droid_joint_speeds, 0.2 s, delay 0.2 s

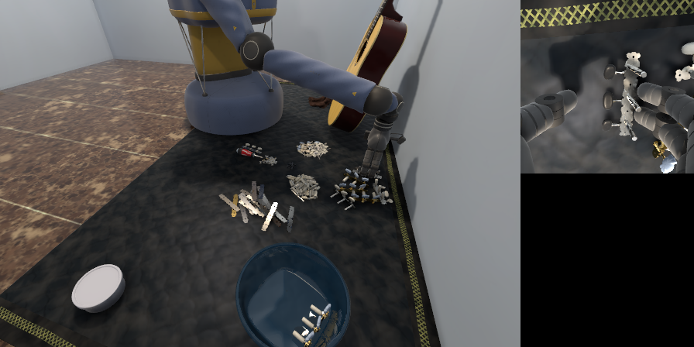R joints 40 -15 -40 40 -58 -72 149, 762 262 27, 0 0 -100, 60 -80 -1, 66, tips 0 -46 173, 15 43 175, -15 43 175. Torso joints 206. Camera 1235 -466 588, -70 35 -62, 46 89 -1

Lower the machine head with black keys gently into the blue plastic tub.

[0.02, 0.02, -0.09, -0.03, 0.08, 0.06, -0.08, 0.66, 0.000, -0.030, 0.018, 0.000, -0.008, -0.026, 0.000, -0.008, -0.026, 0.000]
